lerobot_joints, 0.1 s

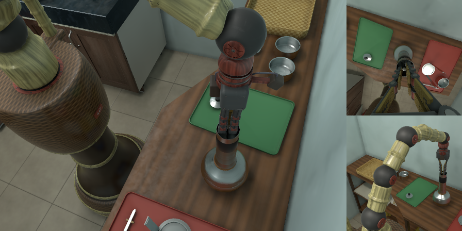R joints 6 33 10 75 -3 62 162, 718 -83 336, -2 -4 -100, 23 -97 3, 11. Torso joints 350. Base. Camera 766 -427 930, -27 47 -84, 94 31 -13
{"j1.pos": 6.0, "j2.pos": 33.5, "j3.pos": 10.4, "j4.pos": 74.9, "j5.pos": -2.8, "j6.pos": 62.1, "j7.pos": 162.0, "grip.pos": 9, "t1.pos": 349.8, "forward.pos": 0.0, "left.pos": 0.0, "turn_left.pos": 0.0}

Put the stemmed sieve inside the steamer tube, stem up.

{"j1.pos": 6.0, "j2.pos": 33.6, "j3.pos": 10.6, "j4.pos": 75.0, "j5.pos": -2.8, "j6.pos": 61.5, "j7.pos": 162.1, "grip.pos": 6, "t1.pos": 349.8, "forward.pos": 0.0, "left.pos": -0.1, "turn_left.pos": 0.0}
